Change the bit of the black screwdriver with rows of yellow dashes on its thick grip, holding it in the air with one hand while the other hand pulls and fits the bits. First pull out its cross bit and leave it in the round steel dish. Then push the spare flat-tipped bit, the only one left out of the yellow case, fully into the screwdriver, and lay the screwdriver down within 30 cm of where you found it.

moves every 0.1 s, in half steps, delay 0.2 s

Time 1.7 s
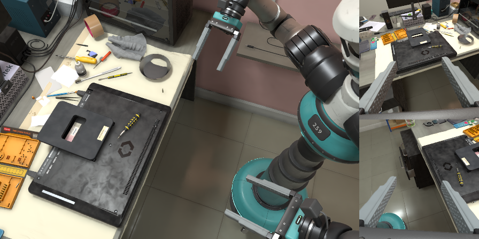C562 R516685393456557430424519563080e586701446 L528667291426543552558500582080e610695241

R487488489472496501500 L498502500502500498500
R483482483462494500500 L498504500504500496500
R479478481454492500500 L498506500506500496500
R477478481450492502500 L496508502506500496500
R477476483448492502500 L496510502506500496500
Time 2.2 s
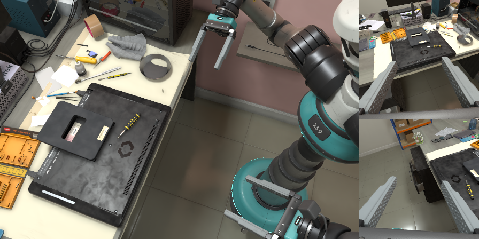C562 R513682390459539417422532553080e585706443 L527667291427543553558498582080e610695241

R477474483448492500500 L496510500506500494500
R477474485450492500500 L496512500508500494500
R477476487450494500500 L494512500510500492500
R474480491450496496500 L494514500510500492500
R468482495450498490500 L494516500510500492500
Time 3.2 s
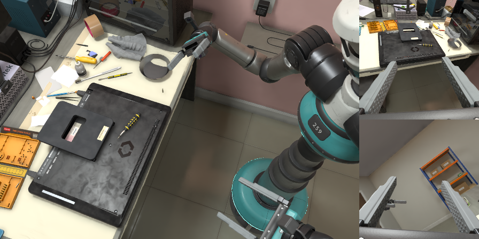C562 R497671386463456418424565499080e578726417 L525674292434544560556476579080e609698243

R456496508453502476500 L492516500512500489500
R452502508457504472500 L492518502512500489500
R452510508461504468500 L494518502512500489500
R450518504466506463500 L494516500512500489500
R448528500470506459500 L494516500512500489500
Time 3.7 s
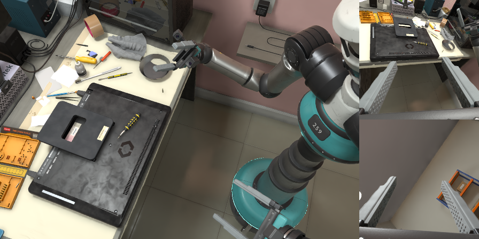C562 R486671388451437440438574472080e577730405 L523678292437544564553463577080e608700245

R448534500474506457500 L494516502512500491500
R446536500474504455500 L494516502512500491500
R446538498474504453500 L492516500512498489500
R446540498476506453500 L492518500512498489500
R450542498480506453500 L494516502512500489500
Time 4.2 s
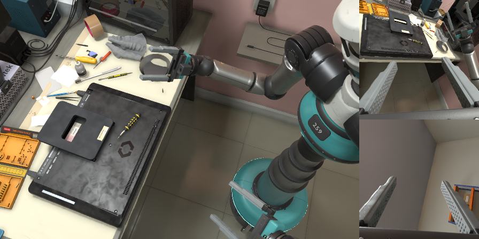C562 R470679388424447463469581450080e581731403 L521683293442542570548449571080e608702246

R456546496482506453500 L494516502512500489500
R462552492488504450500 L492516500512500489500
R468558489494504448500 L494516500512500489500
R471562489498504446500 L494516502512500489500
R473564487500504446500 L494516502512500489500
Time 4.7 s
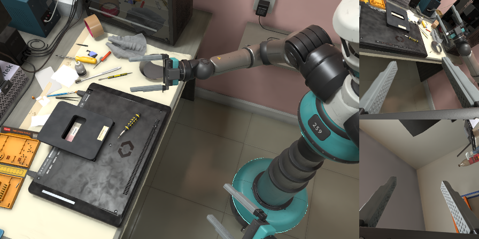C562 R459689387407475473498578437080e576717431 L519687293446541573543438566080e607704248

R475564485500502446500 L492516500512500489500
R477562487500502446465 L492516500512500491500
R481562487502502446500 L494516500512500491500
R486562491506502446500 L494516500512498489500
R494560494508502448500 L494514500510500490500
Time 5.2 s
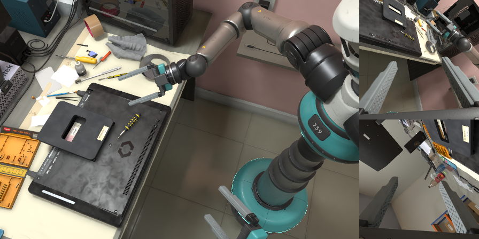C562 R451708384407526476536566434070e556690447 L517692294450537578535426557080e605706250

R502560496510502448500 L494512500508500492500
R508562494512500447500 L496510500508500494500
R512560493512498449500 L496510500508500494500
R514558493512496449500 L496510500506500494500
R514556493514496449500 L496508500506500496500
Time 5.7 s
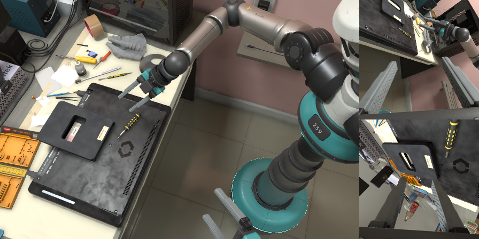C562 R450724383429568482562547437045e541681443 L516695294453534581529419551080e604707251

R512552493514498451500 L498506502506500496500
R512546495512500455500 L498504500
R508534498509500468500 L498502500502500498500
R506520500505500480500 L500502500
R504510500504500490500
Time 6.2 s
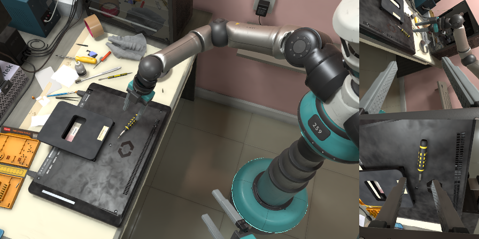C562 R453738382466594490578522441045e529689428 L515697294454533583526416547080e604708252

hold
hold
hold
R494512500500500500487
R490526498
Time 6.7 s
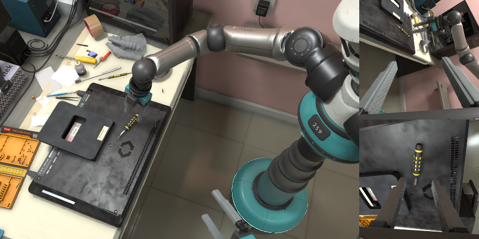C562 R454740382473596491579517442045e527690423 L515697294454532583525416547080e604708252

R484542497
R480554497500502500500
R480556497
R482550495500502502500
R486540497
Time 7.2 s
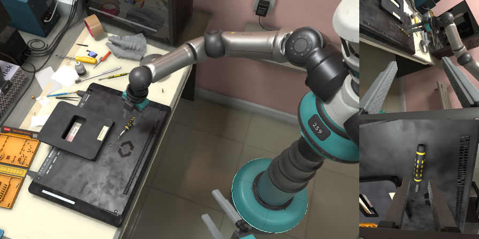C562 R451749381473596492579517441032e526693419 L515697294454533583525416547080e604708252

R490530498
R492518498
R496512498500500500468
R498506498
hold
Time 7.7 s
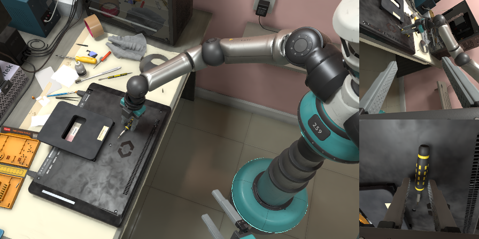C562 R447759381472596492579518441031e525696414 L515697294454533583525416547080e604708252

hold
hold
hold
hold
hold
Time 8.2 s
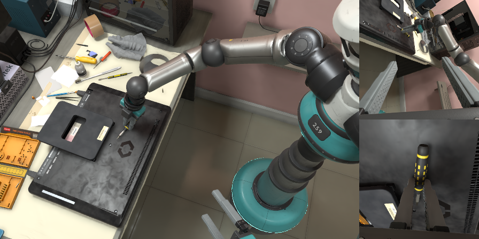C562 R447759381473596492579518441014e524696413 L515697294454533583525416547080e604708252

R500500500
R500492500
R500482500
R500462500498502500500
R504448496
R513442487494510498500
R525444477488520495500 L498500500500500500460
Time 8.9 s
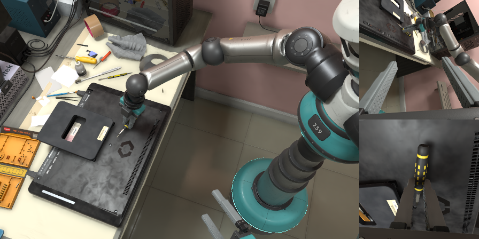C562 R447757381473596492579517441014e524695415 L515697294454532583525416547080e604708252

R536450462482528493500 L496502506
R546456454478536491500 L495504512500498498500
R552458448473542489500 L491508520e493512512
R552458446473542489500 L487510531500498500500
R552458446473542489500 L482512539502496498500
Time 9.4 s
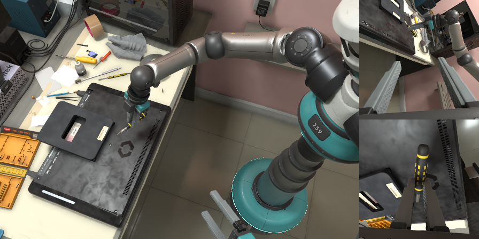C562 R454741373474595484565505424014e526694419 L514698295454533583525415547061e603708252

R552458446471544489500 L480514541500496498500
R552458446471544489500 L480516543500496498500
R552460448473544489500 L480514543500496498500
R550460448473542489500 L480514541500496498500
R552458448473544489500 L480514543500496498500
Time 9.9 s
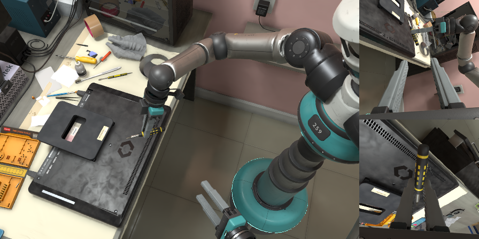C562 R468730357472591470529479407014e529697421 L510701305452534581522415548040e600712257

R550458446473544489500 L480514543500496498500
R548458448474544491500 L480514541500496498500
R546460452476540491500 L482514537500496498500
R540464456478536491500 L484512535
R529474467482526495500 L489508525500498500500
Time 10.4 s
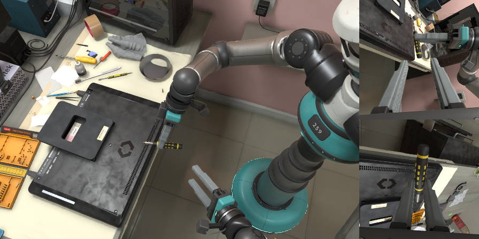C562 R481718342465585460489454412014e531703416 L504705317450535579518415549040e596714262

R517484481488516497500 L493504514500498500500
R510492492
hold
R500500498500500500500 L500500500
hold
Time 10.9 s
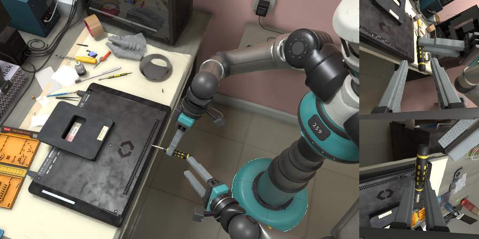C562 R488712335460580456469443424014e531707409 L502707323449535579517415549040e594715265

L500502502500500500492
L496504508502500498500
L493506516502498498500
L487508527502498496500
L484510535504498496500
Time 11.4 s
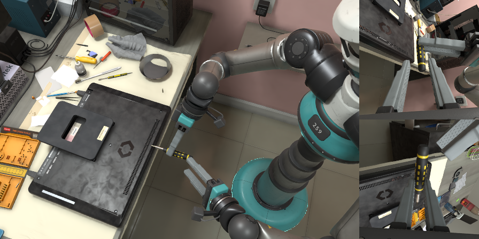C562 R488712335460580456469443424014e531707409 L501708324449535579516414549032e593716265

L481510533
L483510527502498498500
L487508517
L493506512
hold
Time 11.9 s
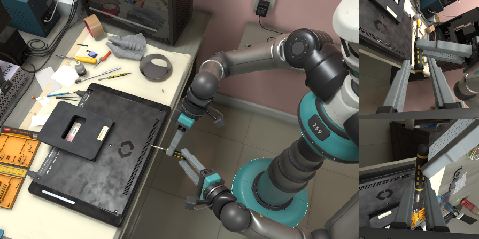C562 R488712335460580456469443424014e531707409 L497710331449535579513413547032e590717270

hold
L500500500500500500468
hold
hold
hold
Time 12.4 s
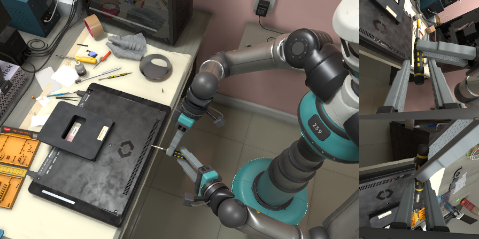C562 R488712335460580456469443424014e531707409 L496711333449535578512413547031e589717271

hold
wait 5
R500502500500500500513
hold
hold
hold
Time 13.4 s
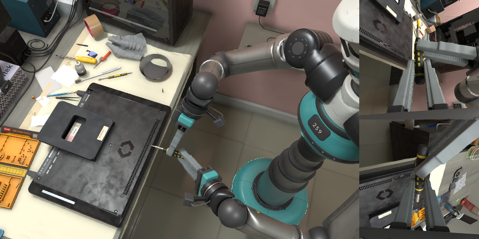C562 R488712335460580456469443424014e531707409 L496711333449535578512413547015e589717271

hold
R496500502
R490500502500500498500
R480500505500498496500
R470500507498496496500
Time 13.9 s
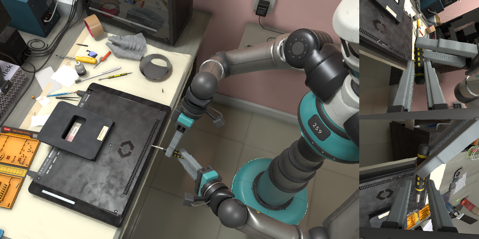C562 R488712335460581456469443424027e531707410 L496711333449535578512413547015e589717271

R464502512498496494500
R461504514498496494500
R462502512498494494500
R468502509
R476502507498498498500
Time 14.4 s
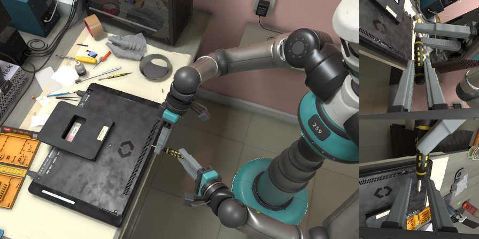C562 R479713338466582454469444423027e530705410 L496711333449535578512413547015e589717271

R486500505498498498500
R494500502
R498500500
hold
hold
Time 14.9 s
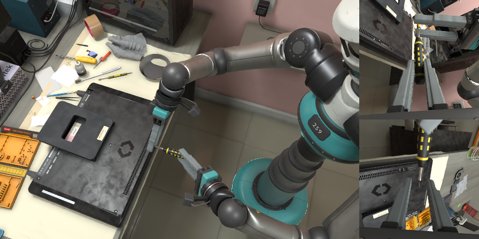C562 R474713339468582452470443424027e528704411 L496711333449535578512413547015e589717271

R500498500502500502489
R500496500502500504473
hold
hold
hold
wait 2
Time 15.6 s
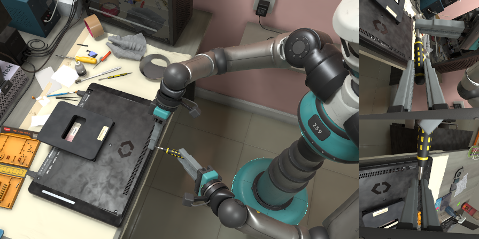C562 R474713339467582453471443423004e528704411 L496711333449535578512413547015e589717271

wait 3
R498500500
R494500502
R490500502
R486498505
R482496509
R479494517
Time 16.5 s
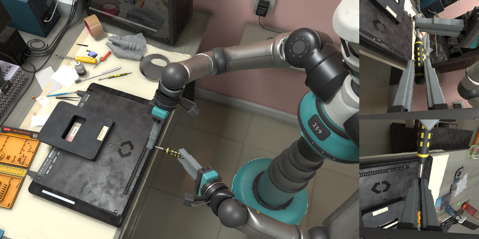C562 R473713340467582453471443423003e528703411 L496711333449535578512413547015e589717271

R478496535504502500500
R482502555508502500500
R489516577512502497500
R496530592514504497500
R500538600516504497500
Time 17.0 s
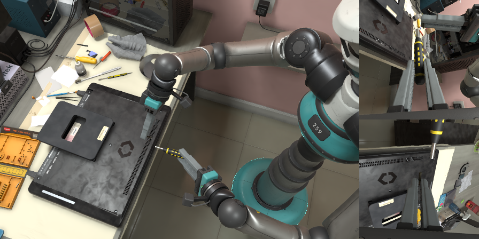C562 R468712347467583455470446422004e528701414 L496711333449535578512413547015e589717271

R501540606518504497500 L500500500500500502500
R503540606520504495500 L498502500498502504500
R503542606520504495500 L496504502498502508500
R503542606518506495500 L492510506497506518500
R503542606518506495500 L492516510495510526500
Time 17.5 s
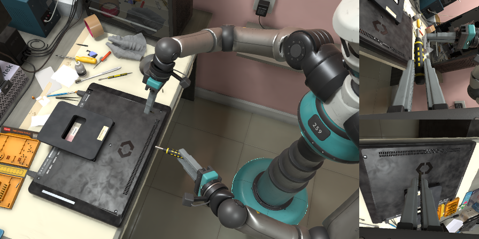C562 R469723377469591471465461415004e537697430 L496711333449534579515413548015e589717271

R503540606520504497500 L491520512493514530500e501512524
R501540606520504497500 L489522515492516534500
R501540606518504497500 L487522515492516538500
R503540606518506495500 L489524515492516540500
R503540606520506495500 L489524515492516540500
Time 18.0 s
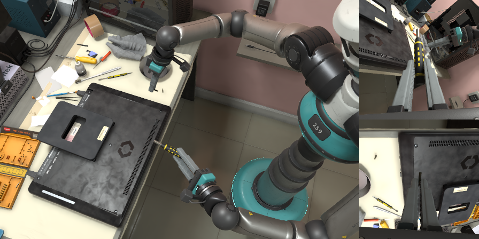C562 R470733404471595486460475412003e546692441 L494715336450525583539421548015e589720276

R503540606520504497500 L489524515490516538500
R503540604518504497500 L489524515490516538500
R502540600518504497500 L489524515492516538500
R500542588514504497500 L489524515492516538500
R499546574510504498500 L491524514492516538500
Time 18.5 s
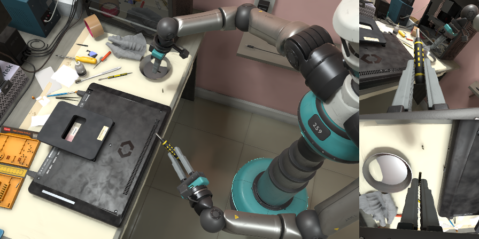C562 R472745435476597505456493411003e553690446 L490722340457512590574448542015e585720283

R500548556506502500500 L491522512492514534500
R500542540 L492520510493512528500
R499532524 L496512506495508522500
R499520514 L498508504497506514500
R498510506
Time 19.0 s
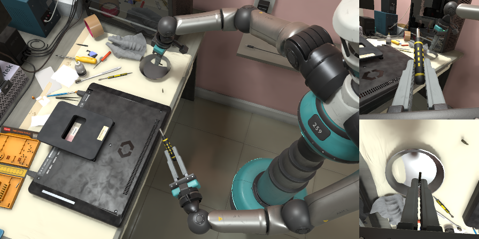C562 R472756452477597512454500411003e554692445 L488728344466504594591476534015e577717289

hold
R500500500
L500500500
R500500500
R496510500
R492522502
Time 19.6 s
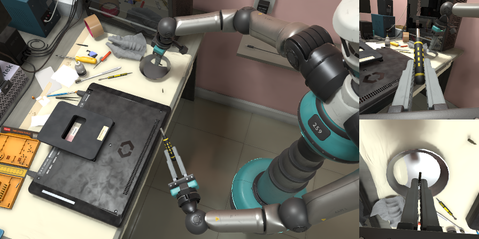C562 R472758453477597512454500411003e554693445 L488728344468504595593480532015e575715290

R486536505
R482544507
R486542505
R490532502
R496520500
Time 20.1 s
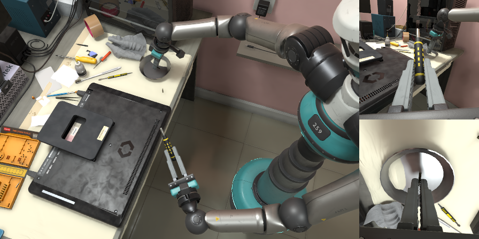C562 R469767454477597512454500411003e550696441 L488728344468504595592480533015e575715290

R500512500500500500513
hold
hold
R500500500
hold
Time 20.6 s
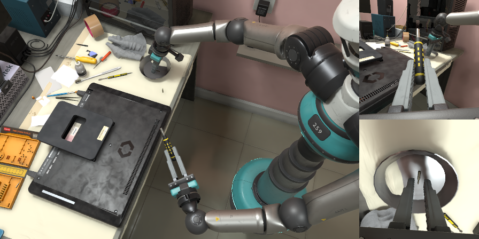C562 R469771454477597512454500411016e548698438 L488728344468504595592480532015e575715290

hold
R500498500
R500490500
R500480500
R502464496
R505452488502500500506e513474525
R513454469502502502500
R520466449502502504500
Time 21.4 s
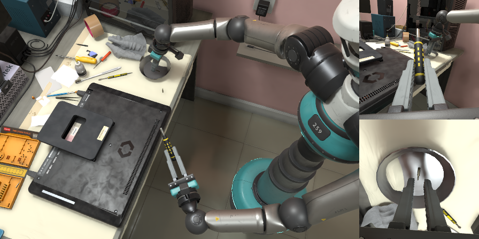C562 R469766454477597512454500411016e549696440 L488728344468504595592480532015e575715290

R529482427502504506500
R532494412502504508500
R532500416502504506500
R529502427502504504500
R518504449502502504500
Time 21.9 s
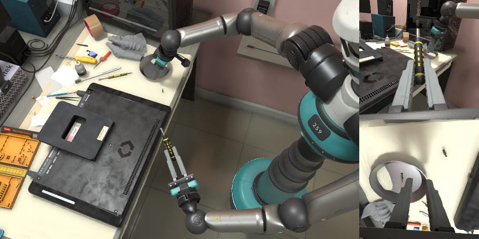C562 R473759441474595515452500412022e556695445 L488728344468503595592480532015e575716290

R511504471
R503502488
hold
hold
hold
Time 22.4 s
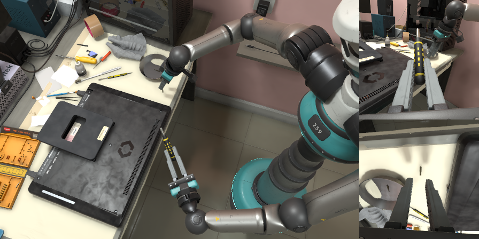C562 R478759426470594517450500413022e558698443 L488728344468504595592480532015e575716290

R500508500500496500492
R498516500500490500500
R498526502500484500500
R498532502500482500500
R500530500500486500500
